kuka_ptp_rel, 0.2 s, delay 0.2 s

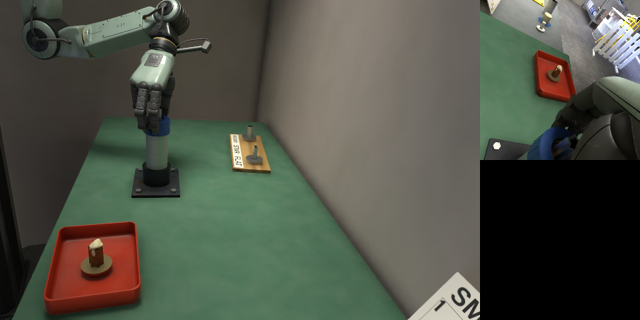R joints 29 -1 112 -40 -110 81, 348 -287 948, 0 -1 -100, -56 -83 0, 52, tips 16 20 148, 31 91 150, 9 92 149, -14 52 68. Torso joints 783. Camera 208 -1134 1245, 36 84 -41, 93 -35 10

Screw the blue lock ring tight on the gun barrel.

PTP_REL {A1 0.02, A2 0.05, A3 -0.05, A4 0.06, A5 -0.11, A6 0.05}
GRIP(37.9)
